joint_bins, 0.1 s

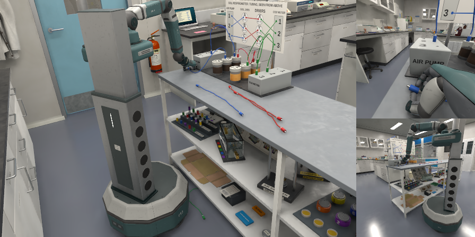R joints -2 76 92 -39 53, 680 60 797, 37 49 -79, 80 -60 0, 10, tips 18 29 106, 18 64 107, 6 44 74. Torso joints 762. Base. Camera -1040 -1136 1437, 71 55 -44, 58 -81 -8

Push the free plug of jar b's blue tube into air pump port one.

128 128 128 128 128 21 128 130 128 128 126 128 128 128 128 128 128 128 128
